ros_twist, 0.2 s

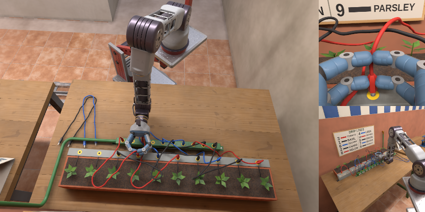R 597 -618 120, 65 -76 1, -76 -65 -1, 0, tips 19 -6 129, 18 8 131, -18 11 130, -18 -11 130. Base. Camera 810 -717 939, -33 36 -87, 72 69 1

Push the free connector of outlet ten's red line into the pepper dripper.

twist: {linear: {x: 0.000, y: -0.001, z: -0.019}, angular: {x: 0.00, y: 0.00, z: 0.00}}
gripper: {position: 0.000}
thumb: {thumb_x: 0.000, thumb_y: 0.000, thumb_z: 0.000}
index: {index_x: 0.000, index_y: 0.000, index_z: 0.000}
middle: {middle_x: 0.000, middle_y: 0.000, middle_z: 0.000}
ring: {ring_x: 0.000, ring_y: 0.000, ring_z: 0.000}
cmd_vel: {linear: {x: 0.000, y: 0.000}, angular: {z: 0.00}}
